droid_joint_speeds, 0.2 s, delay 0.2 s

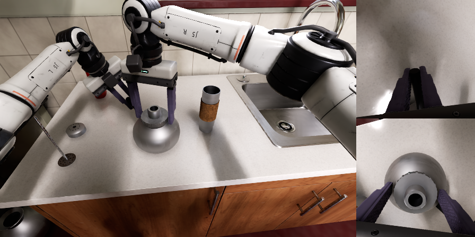R joints 98 6 -85 62 -85 99 -97, 535 -16 101, 0 0 -100, 45 89 0, 92. L joints 81 6 -50 37 -111 86 51, 680 63 55, 17 -38 -91, 41 -81 42, 18. Torso joints 350. Base. Camera 153 -15 417, 74 -14 -66, -18 -98 0

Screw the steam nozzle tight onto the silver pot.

[0.00, 0.00, 0.00, 0.00, 0.00, 0.00, 0.00, 0.40, 0.00, 0.00, 0.00, 0.00, 0.00, 0.00, 0.00, 1.00, 0.000, 0.000, 0.000, 0.00]
